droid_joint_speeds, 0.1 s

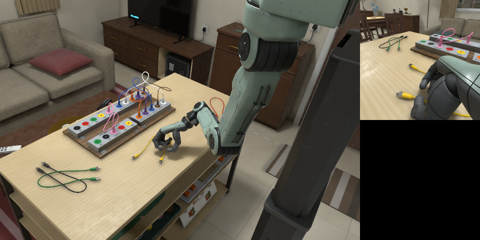R joints 46 11 70 48 -92 -57, 462 -141 27, -16 53 -83, 95 33 2, 7, tips 22 37 128, 24 75 130, 8 52 90, -13 48 80. Torso joints 773. Base. Camera -118 680 931, 43 -69 -58, -81 -58 9

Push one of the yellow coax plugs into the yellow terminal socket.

[-0.12, -0.20, 0.10, 0.01, 0.13, -0.01, 0.94, 0.000, 0.000, 0.000, 0.000, 0.000, 0.000, 0.000, 0.000, 0.000, 0.000, 0.000, 0.000, 0.000, 0.000, 0.000, 0.00]
